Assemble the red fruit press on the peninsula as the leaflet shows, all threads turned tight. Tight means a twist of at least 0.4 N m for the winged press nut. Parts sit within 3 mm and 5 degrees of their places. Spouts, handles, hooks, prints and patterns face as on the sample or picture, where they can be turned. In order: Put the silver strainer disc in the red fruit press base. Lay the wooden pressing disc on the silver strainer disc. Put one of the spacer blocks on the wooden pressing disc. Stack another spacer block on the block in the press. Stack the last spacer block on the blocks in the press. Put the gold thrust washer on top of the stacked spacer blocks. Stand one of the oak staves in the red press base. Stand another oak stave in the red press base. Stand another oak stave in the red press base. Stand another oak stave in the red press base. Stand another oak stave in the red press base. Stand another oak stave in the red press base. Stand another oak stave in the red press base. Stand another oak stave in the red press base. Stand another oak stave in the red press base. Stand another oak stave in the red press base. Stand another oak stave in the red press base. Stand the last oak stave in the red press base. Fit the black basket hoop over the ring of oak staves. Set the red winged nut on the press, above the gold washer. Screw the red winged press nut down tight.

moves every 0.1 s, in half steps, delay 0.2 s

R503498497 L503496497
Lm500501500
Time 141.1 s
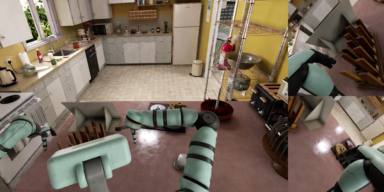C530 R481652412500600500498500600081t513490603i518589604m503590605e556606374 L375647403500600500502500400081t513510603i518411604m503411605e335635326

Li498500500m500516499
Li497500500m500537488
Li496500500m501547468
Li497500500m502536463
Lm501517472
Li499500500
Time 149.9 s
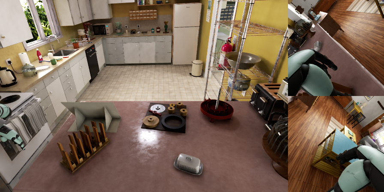C530 R311614225500600500590500457081t513490603i518589604m503590605e238609197 L346640387500600500401500515037t512495604i513426605m505463563e290630447

hold
B500503499
B500509500
B500517500
B500525500
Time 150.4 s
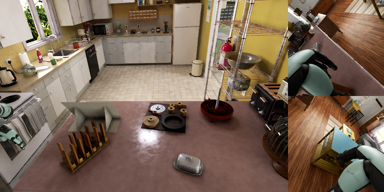C530 R308614225500600501589500455081t513490603i518589604m503590605e236609201 L346640387500600500401500517037t512495604i513426605m505463563e291630450

B500532500
B500539501
B500545501
B500550500
B500555500
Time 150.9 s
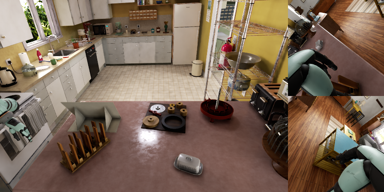C530 R311614243500600500589500455081t513490603i518589604m503590605e239609219 L348640404500600500401500517037t512495604i513426605m505463563e293630469

B500560501
B500563501
B500566500
B500569500
B500570501
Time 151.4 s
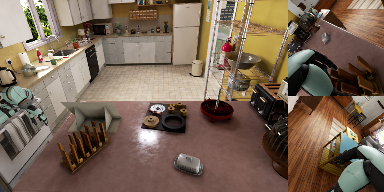C530 R317614275500600500589500455081t513490603i518589604m503590605e245609252 L354640436500600500401500516037t512495604i513426605m505463563e299630502

B500570501
B500570501
B500569500
B500567500
B500565501
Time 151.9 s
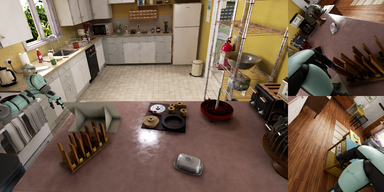C530 R323614314500600500590500455081t513490603i518589604m503590605e251609291 L360640475500600500401500516037t512495604i513426605m505463563e305630540

B500562501
B500557500
B500552500
B500547501
B500541501
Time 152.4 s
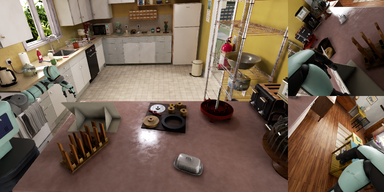C530 R329614348500600500590500456081t513490603i518589604m503590605e257609323 L366640510500600500401500516037t512495604i513426605m505463563e310630573

B500534500
B500528500
B500521500
B500513500
B500506500
